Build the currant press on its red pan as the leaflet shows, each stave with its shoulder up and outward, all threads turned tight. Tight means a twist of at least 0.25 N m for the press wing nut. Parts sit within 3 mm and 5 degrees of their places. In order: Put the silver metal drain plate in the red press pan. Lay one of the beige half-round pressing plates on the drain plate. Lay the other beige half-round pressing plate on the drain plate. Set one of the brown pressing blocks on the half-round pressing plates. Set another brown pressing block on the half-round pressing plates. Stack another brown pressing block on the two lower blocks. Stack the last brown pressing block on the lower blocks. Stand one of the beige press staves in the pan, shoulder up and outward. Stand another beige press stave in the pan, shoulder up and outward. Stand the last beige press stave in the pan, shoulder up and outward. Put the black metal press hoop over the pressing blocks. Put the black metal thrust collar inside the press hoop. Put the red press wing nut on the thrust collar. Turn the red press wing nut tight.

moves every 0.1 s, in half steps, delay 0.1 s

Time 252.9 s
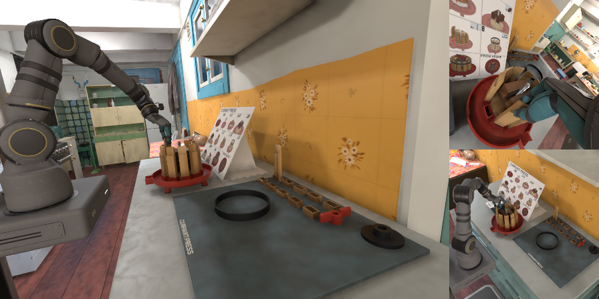C512 R444530455507599511572502431003t512530605i518544606m504547605e395450399

R503486509486500507500
R507492519477500513500
R510500528467500516500
R512504532464502517500
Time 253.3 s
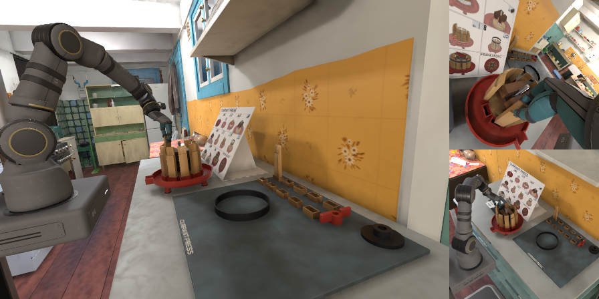C512 R444528457503600502572499431003t512530605i518544606m504547605e397452402

R510504528467502516500
R507504521475502513500
R505502509486500507500
hold
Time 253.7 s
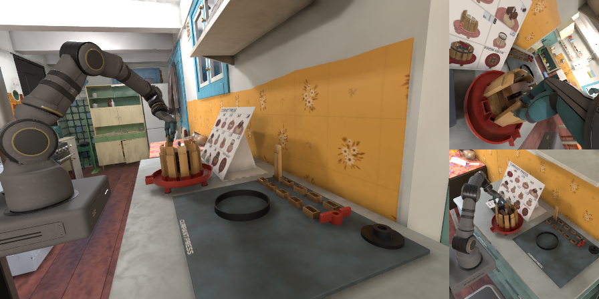C512 R445529461493598484572493431003t512530605i518544606m504547605e404460413

hold
hold
R503498497505502496500
R505498496508504493500
R505502496
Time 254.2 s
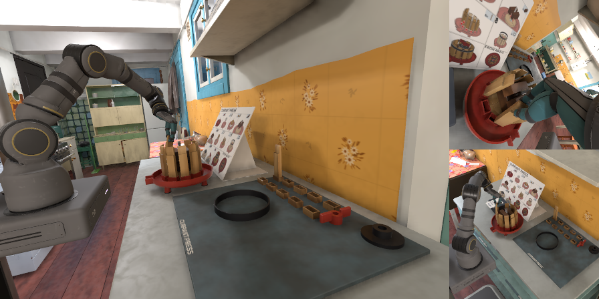C512 R445529461493598483572493431003t512530605i518544606m504547605e405461414

R503508497
R502512499502500499500e508504499
R502512499
R504506501504500501500
